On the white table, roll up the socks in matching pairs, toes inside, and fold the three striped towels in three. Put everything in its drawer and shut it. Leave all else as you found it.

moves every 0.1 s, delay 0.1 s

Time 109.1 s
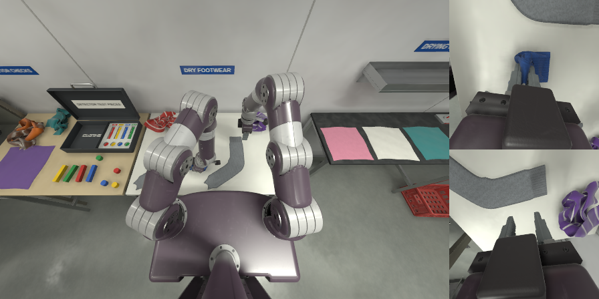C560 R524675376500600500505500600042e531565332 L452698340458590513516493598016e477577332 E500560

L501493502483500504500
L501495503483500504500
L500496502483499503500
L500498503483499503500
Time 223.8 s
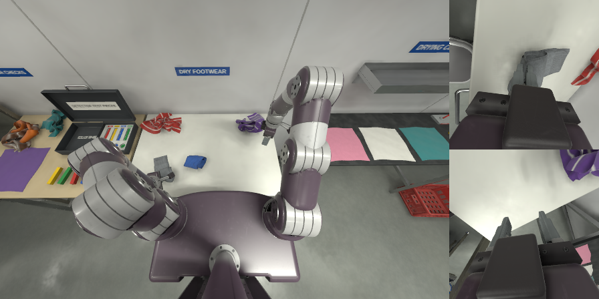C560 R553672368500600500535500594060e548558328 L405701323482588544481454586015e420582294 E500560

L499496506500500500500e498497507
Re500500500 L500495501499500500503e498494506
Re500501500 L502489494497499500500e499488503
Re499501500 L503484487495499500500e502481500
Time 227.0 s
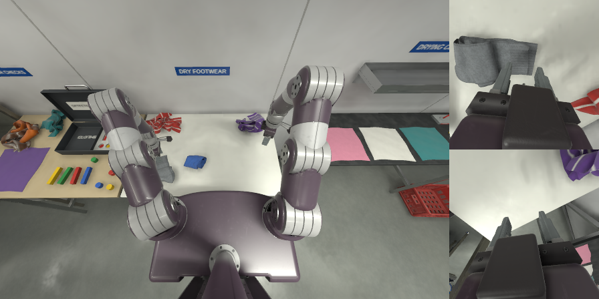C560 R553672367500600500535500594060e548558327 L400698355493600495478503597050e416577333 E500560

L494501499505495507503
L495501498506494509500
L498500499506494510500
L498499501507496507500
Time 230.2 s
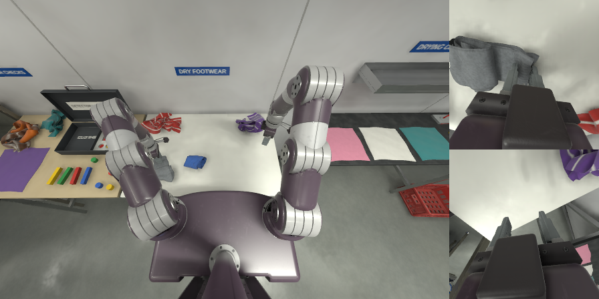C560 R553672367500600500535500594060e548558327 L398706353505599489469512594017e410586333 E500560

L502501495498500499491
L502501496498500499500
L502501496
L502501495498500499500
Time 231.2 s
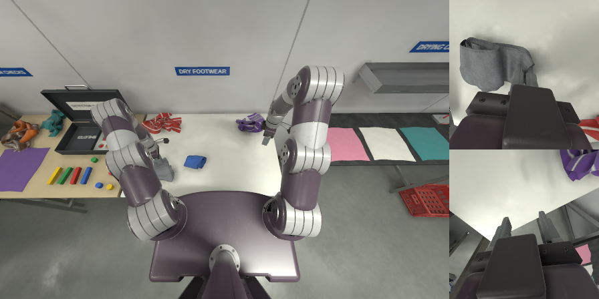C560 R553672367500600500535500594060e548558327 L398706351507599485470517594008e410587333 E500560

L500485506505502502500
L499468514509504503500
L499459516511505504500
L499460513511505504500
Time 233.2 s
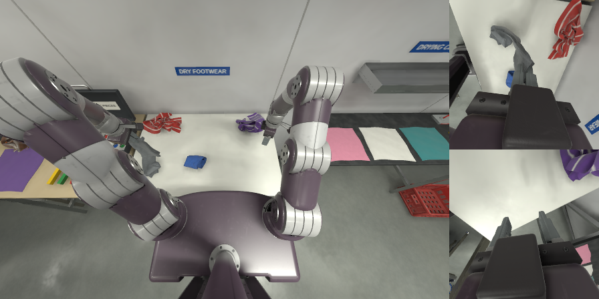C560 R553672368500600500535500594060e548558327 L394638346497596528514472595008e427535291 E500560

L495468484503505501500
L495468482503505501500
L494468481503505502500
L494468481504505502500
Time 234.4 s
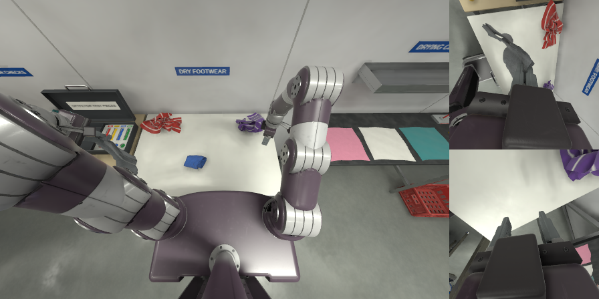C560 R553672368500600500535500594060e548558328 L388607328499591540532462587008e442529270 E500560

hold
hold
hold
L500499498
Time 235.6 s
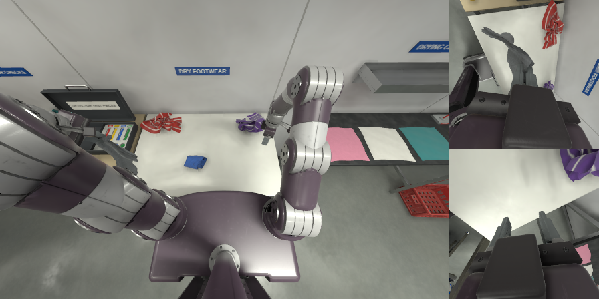C560 R553672368500600500535500594060e548558328 L388607328499592540532462587008e442529270 E500560

hold
hold
hold
hold
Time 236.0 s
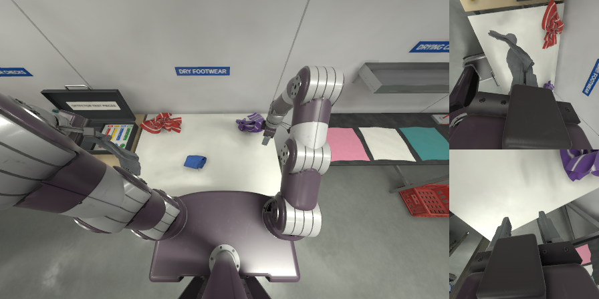C560 R553672368500600500535500594060e548558328 L388607328499592540532462587008e442529270 E500560

hold
hold
hold
hold
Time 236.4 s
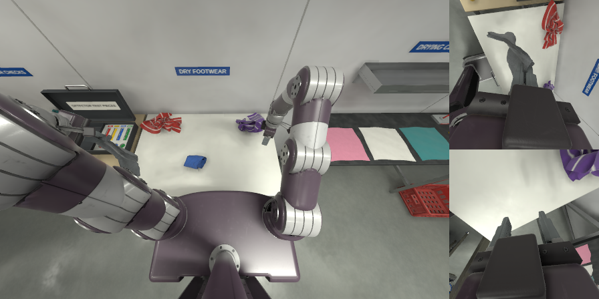C560 R553672368500600500535500594060e548558328 L388607328499592540532462587008e442529270 E500560

hold
hold
hold
hold
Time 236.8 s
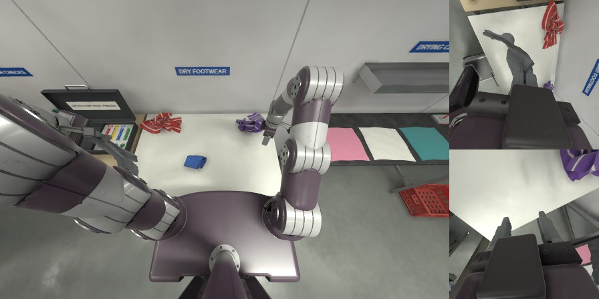C560 R553672368500600500535500594060e548558328 L388607328499592540532462587008e442529270 E500560

hold
hold
hold
hold
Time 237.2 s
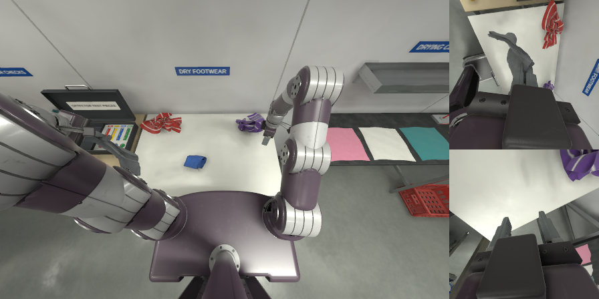C560 R553672368500600500535500594060e548558328 L388607328499592540532462587008e442529270 E500560

hold
hold
hold
hold
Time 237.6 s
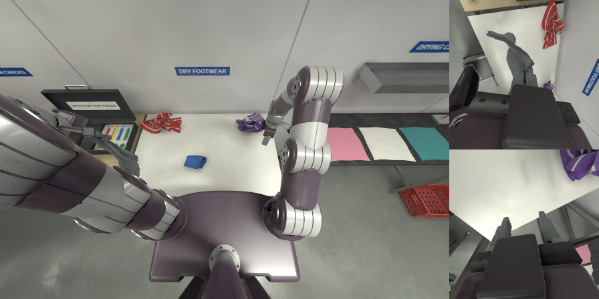C560 R553672368500600500535500594060e548558328 L388607328499592540532462587008e442529270 E500560

hold
hold
hold
L503513504
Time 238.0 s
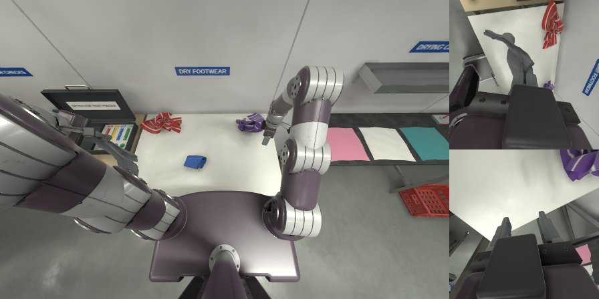C560 R553672368500600500535500594060e548558328 L388607328499592540532462587008e442529270 E500560

L507527509500501500500
L508532512
L508530512500501499500
L508528513
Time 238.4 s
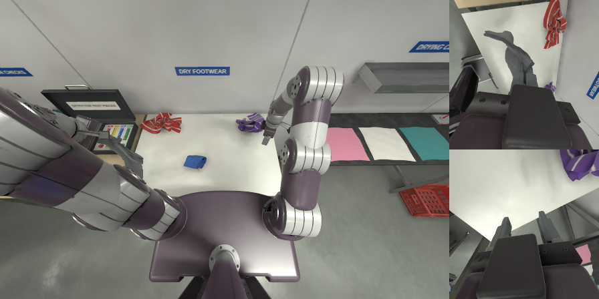C560 R553672368500600500535500594060e548558328 L391619333500592540533463587008e437529275 E500560

L509526513500500499500
L510524513499500499500
L510523513
L509523514499500499500
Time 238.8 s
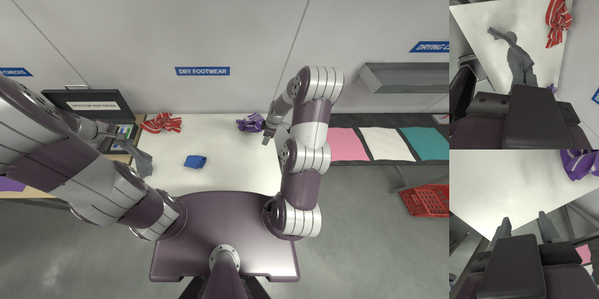C560 R553672368500600500535500594060e548558328 L394630339501592538532463587008e432532281 E500560

L509522514
L510522515499499499500
L510521515
L510521515500500499500
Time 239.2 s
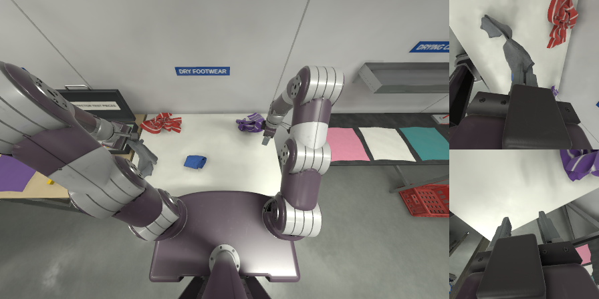C560 R553672368500600500535500594060e548558327 L398640345502593536531465588008e427535290 E500560

L509521515500500499500
L509521515499500499500
L509522516499500499500
L510523516499499499500
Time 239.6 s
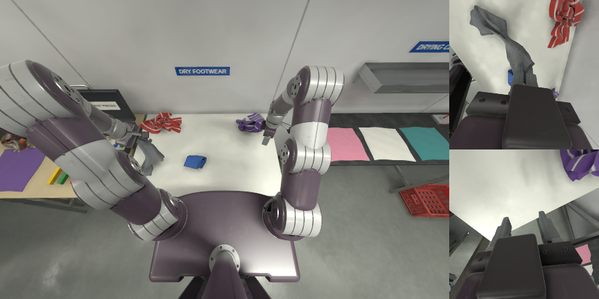C560 R553672368500600500535500594060e548558327 L402650352504594534530466589008e424540299 E500560

L509523515498498499500
L509523515498498499500
L509523515498499499500
L509523516498498500500
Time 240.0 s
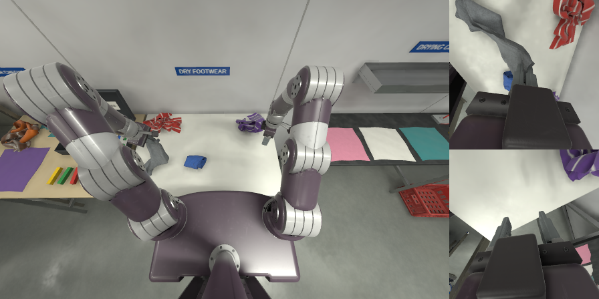C560 R553672368500600500535500594060e548558327 L405660359505595531528469591008e422547309 E500560

L509523516498498500500
L509523516498498499500
L509523516498498499500
L509523516498498499500
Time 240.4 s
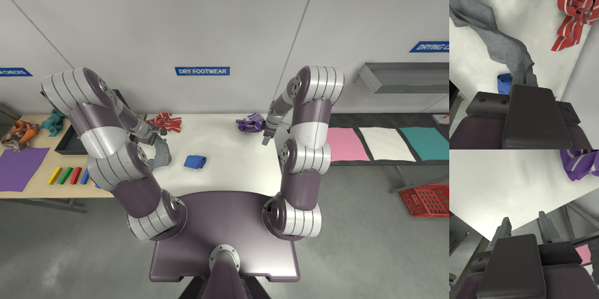C560 R553672368500600500535500594060e548558327 L409670366505596527524472593008e422555319 E500560

L509523516498498499500
L508523516498498500500
L508523517498498500500
L509523517497498500500
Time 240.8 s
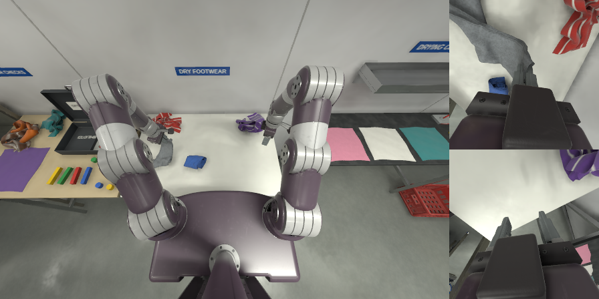C560 R553672367500600500535500594060e548558327 L412681373505597524521476595008e423565328 E500560

L508524517497498501500
L508524517496498501500
L509523517496498501500
L508523518496497501500
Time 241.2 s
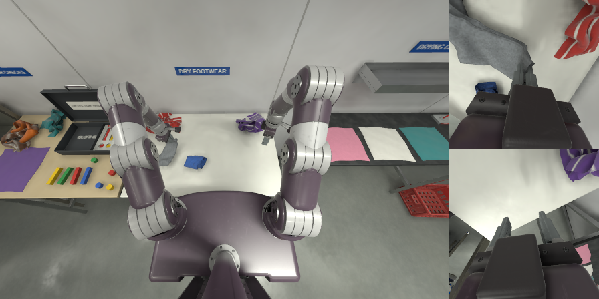C560 R553672367500600500535500594060e548558327 L416691381504598517519482597008e425576336 E500560

L508524517496497501500
L508523517496498501500
L508522516496498501500
L505513510
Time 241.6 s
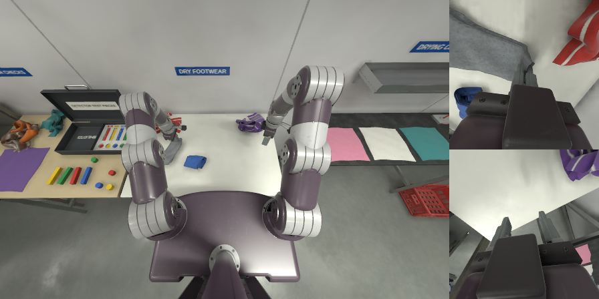C560 R553672367500600500535500594060e548557327 L419702388502599510515489598008e429589342 E500560

L502504503
hold
hold
hold
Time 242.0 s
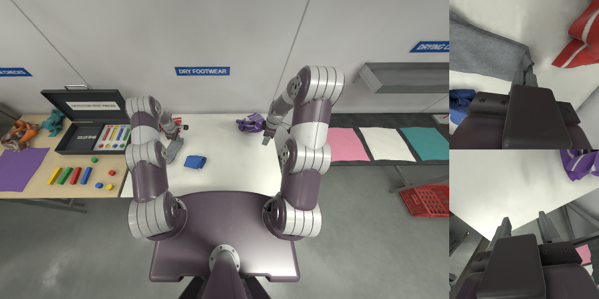C560 R553672367500600500535500594060e548557327 L420703389502599511515489598008e429591342 E500560

hold
L500499501
L500499501
hold
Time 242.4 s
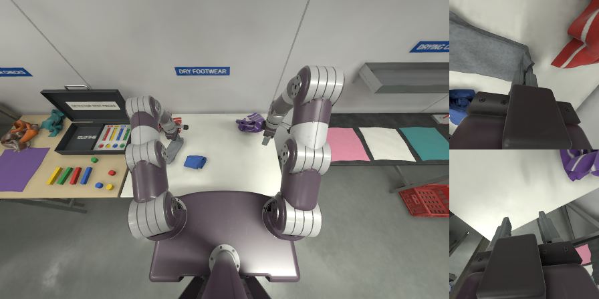C560 R553672367500600500535500594060e548558327 L419703390502599511515489598008e429591342 E500560

hold
hold
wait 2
L496485493503502501500
L491472486505503501500
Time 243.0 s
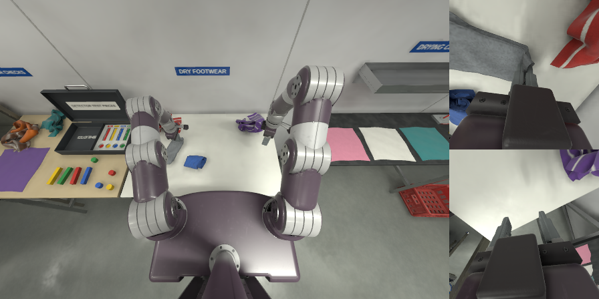C560 R553672367500600500535500594060e548557327 L419701388501599512516488598008e429588341 E500560

L489465482507504500500
L488466481506505500500
L488466481506505500500
L488466481506504500500
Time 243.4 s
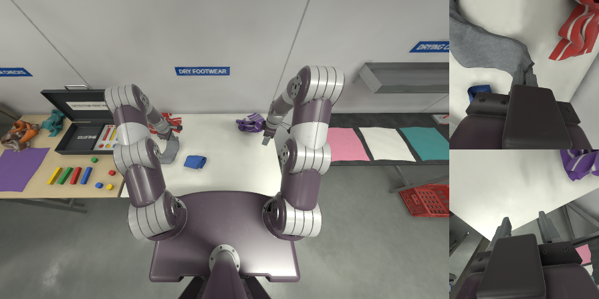C560 R553672367500600500535500594060e548558327 L414687382502598522522479595008e425572334 E500560

L488466481505505501500
L487466480503505502500
L487467479503505502500
L487467478503505502500
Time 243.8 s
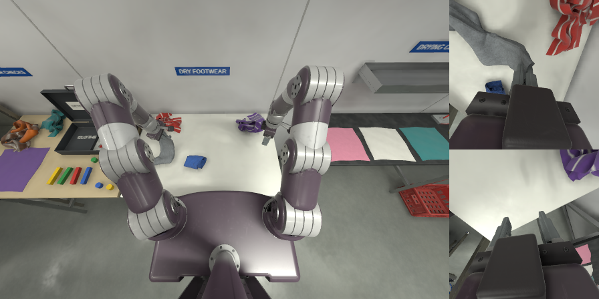C560 R553672367500600500535500594060e548558327 L408673374501596528529473592008e423559324 E500560

L487467478503505502500
L487467478503505503500
L487467477503505503500
L488469478503505502500
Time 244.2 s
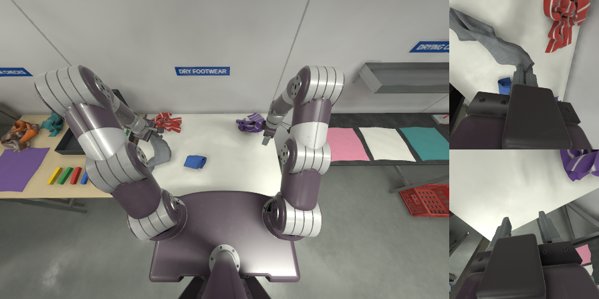C560 R553672367500600500535500594060e548558327 L403659365500594533537470588008e423548311 E500560

L492481485
hold
L500499499
hold
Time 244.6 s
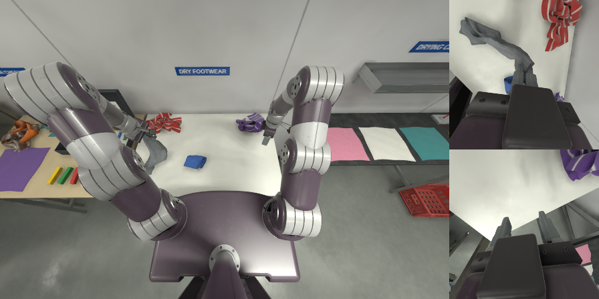C560 R553672368500600500535500594060e548558328 L401654362500594534539469587008e423545307 E500560

hold
L500499498500501501500
hold
L501499498500500500500
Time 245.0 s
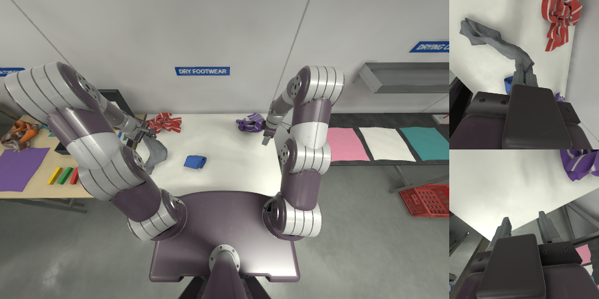C560 R553672368500600500535500594060e548558327 L401654362500594534540469586008e423545307 E500560

L501499499
hold
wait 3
L500497497
L496487492501502503500
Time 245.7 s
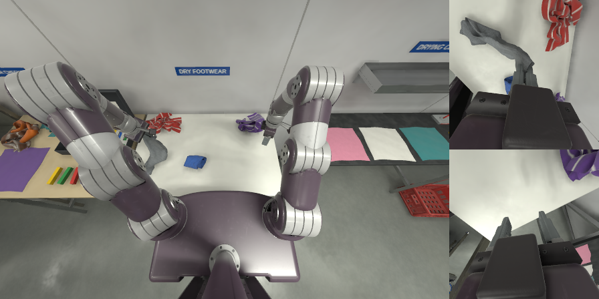C560 R553672368500600500535500594060e548558327 L401654362500594534540469587008e423545306 E500560

L492475485501503505500
L490469480501504505500
L490469478501504506500
L491471478501504506500
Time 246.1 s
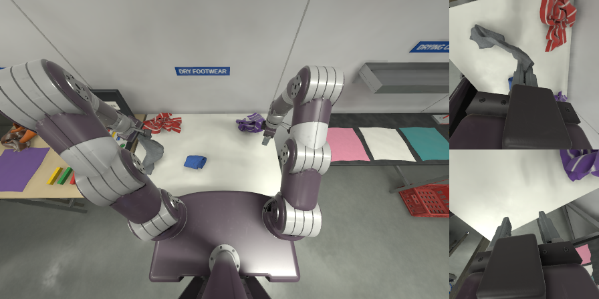C560 R553672368500600500535500594060e548558327 L397644356495593536545470584008e427538296 E500560

L491472478500504506500
L491472477500504506500
L491472476501504506500
L491472475501504505500
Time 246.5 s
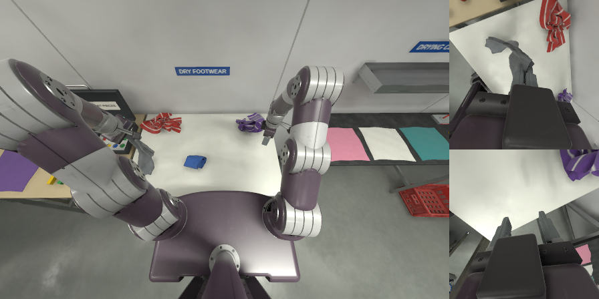C560 R553672368500600500535500594060e548558327 L393633347489592538553473581008e433532284 E500560

L492473474500505505500
L492474473499505506500
L492474472499506507500
L492474472499506507500
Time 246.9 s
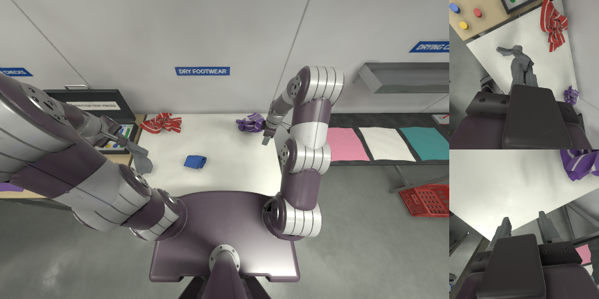C560 R553672368500600500535500594060e548558328 L390621336484591539560477576008e441529273 E500560

L492475470499506507500
L492476469498506507500
L493477468498506507500
L493477467498506507500
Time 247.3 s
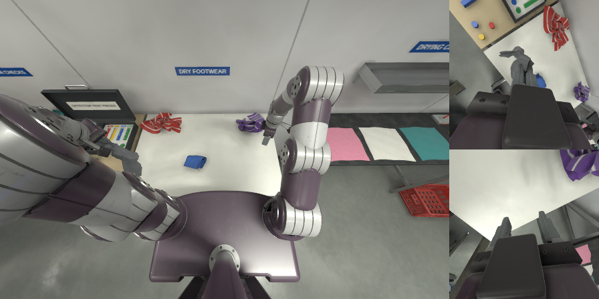C560 R553672368500600500535500594060e548558328 L386611324479589540569485571008e450528265 E500560

L494479469499506507500
L496486479
L498495491499501502500
hold
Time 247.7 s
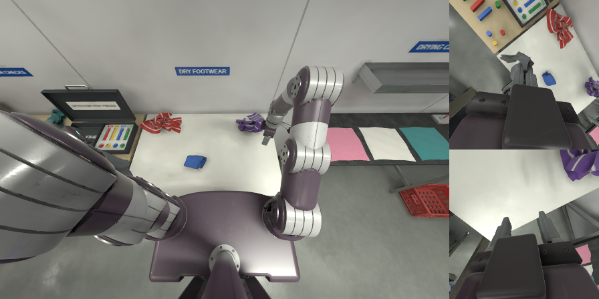C560 R552672368500600500535500594060e548558328 L384604315474587541575491566008e456529263 E500560

hold
hold
hold
hold
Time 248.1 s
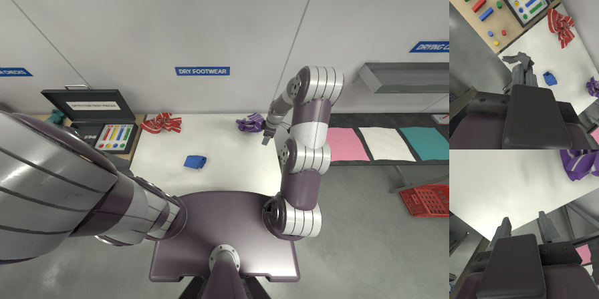C560 R553672368500600500535500594060e548558328 L384604315474588540575492566008e456529262 E500560

L500499497
hold
hold
hold
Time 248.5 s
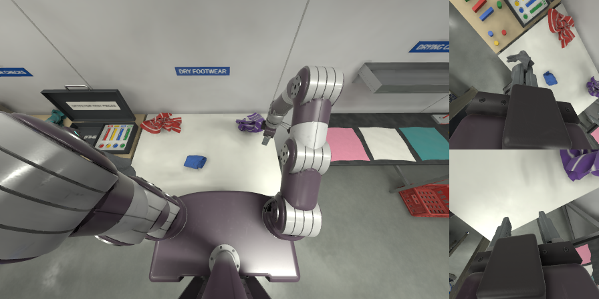C560 R553672368500600500535500594060e548558328 L384604314474588540575492566008e456529262 E500560

hold
hold
hold
hold
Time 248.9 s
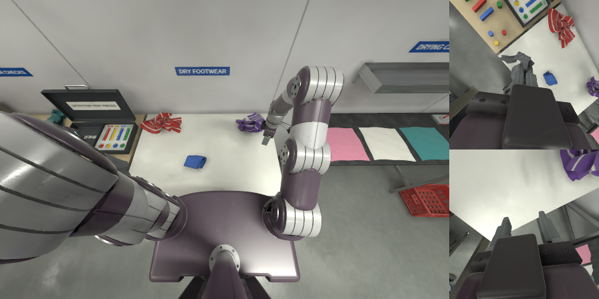C560 R553672368500600500535500594060e548558328 L384604314474588540575492566008e456529262 E500560

hold
hold
hold
hold
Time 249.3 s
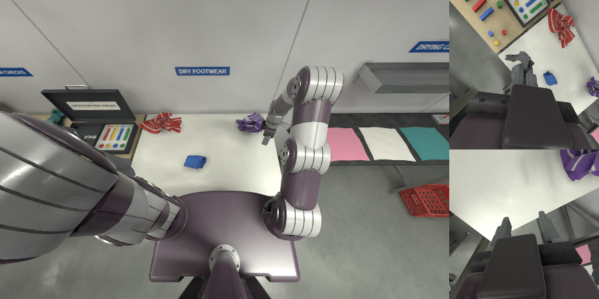C560 R553672368500600500535500594060e548558328 L384604314474588540575492566008e456529262 E500560

hold
hold
L511510502500501497500
L521522506500501494500
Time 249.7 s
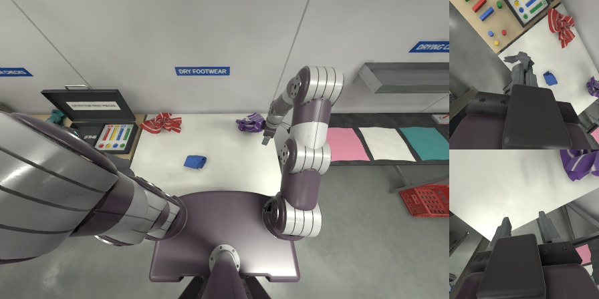C560 R553672368500600500535500594060e548558328 L384605314474588540575491566008e456529262 E500560

L525527508500501493500
L524526508501501493500
L524526509501501492500
L523527510500500492500
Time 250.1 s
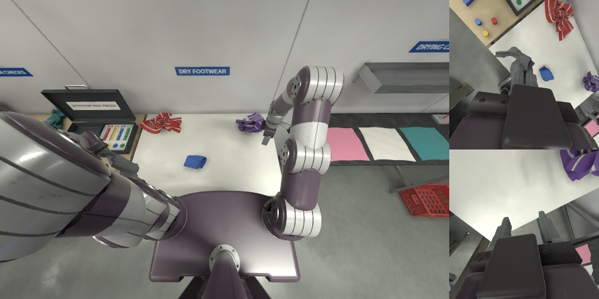C560 R553672368500600500535500594060e548558328 L394616318484590541574484565008e453529263 E500560

L522527510500498492500
L522527511499496492500
L521526512499495492500
L521527513499495492500
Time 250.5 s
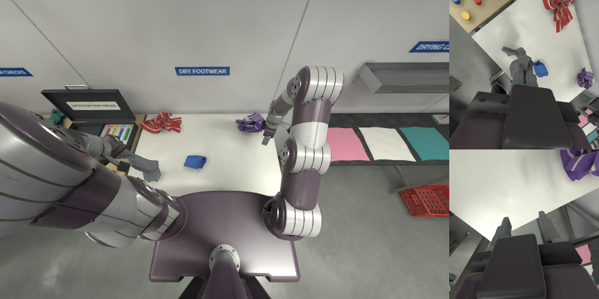C560 R553672368500600500535500594060e548558328 L404628323493592539569477568008e446529268 E500560

L520527513499495493500e483505520
L519526514498495493500e483508522
Re500501500 L519526515499495492500e483510525
L517524515499495492500e484510526
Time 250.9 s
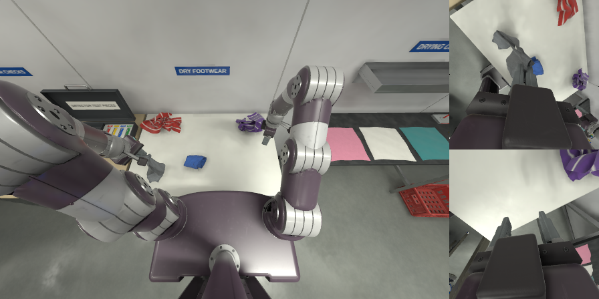C560 R553671368500600500535500594060e548557327 L412639329500594535561472574008e438531278 E500560

L511515508
hold
L501499499
L500498499
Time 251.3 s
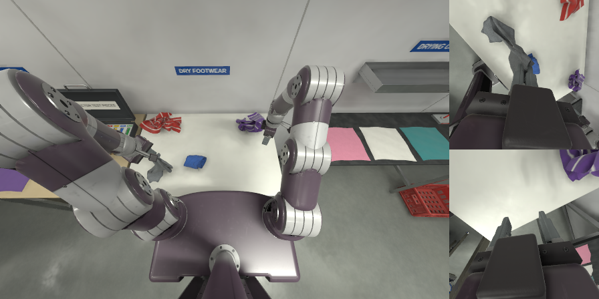C560 R553671368500600500535500594060e548557327 L415645332503594535557470576008e436533282 E500560

hold
hold
hold
hold
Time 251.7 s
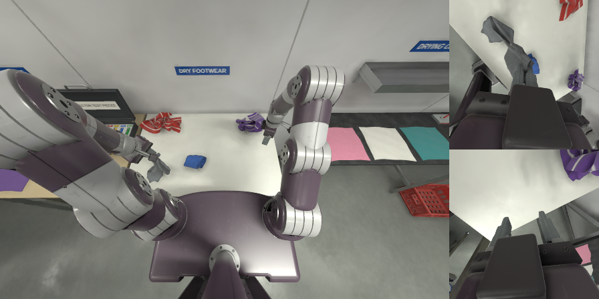C560 R553671368500600500535500594060e548557327 L415645332504594535557469576008e436533282 E500560

hold
hold
hold
hold
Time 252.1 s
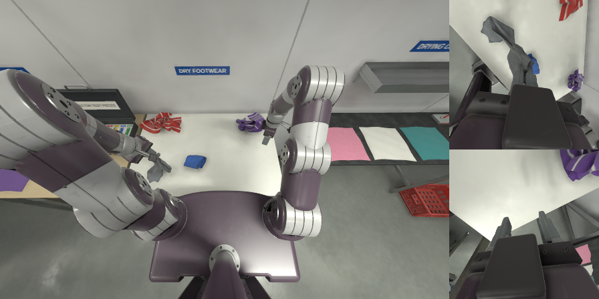C560 R553671368500600500535500594060e548557327 L415645332504594535557469576008e436533282 E500560

hold
hold
hold
hold
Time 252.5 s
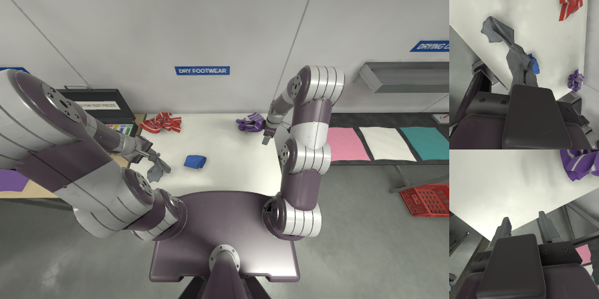C560 R553671368500600500535500594060e548557327 L415645332504594535557469576008e436533282 E500560

hold
hold
hold
hold
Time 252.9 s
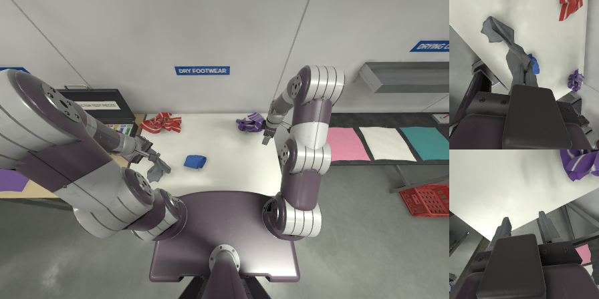C560 R553671368500600500535500594060e548557327 L415645332504594535557469576008e436533282 E500560

hold
hold
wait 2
L493489496500505505500
L485478494499510510500
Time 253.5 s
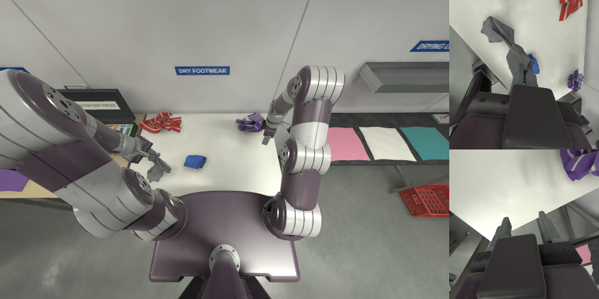C560 R553671368500600500535500594060e548557327 L415645332503594535558470576008e437532281 E500560

L483473492498512512500
L482474492498513512500
L482476491498513513500
L482477491498513513500
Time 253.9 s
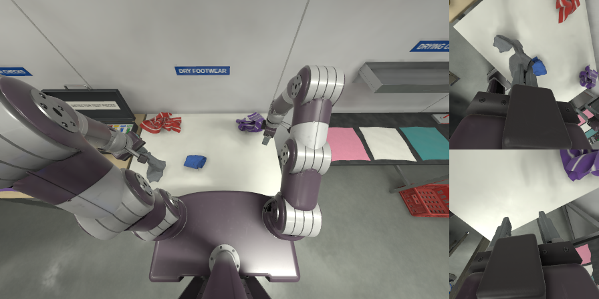C560 R553671368500600500535500594060e548557327 L408634330494594533575482564008e442529273 E500560

L483477491498513513500
L482478491498513513500
L483479490498512513500
L483480489498512512500
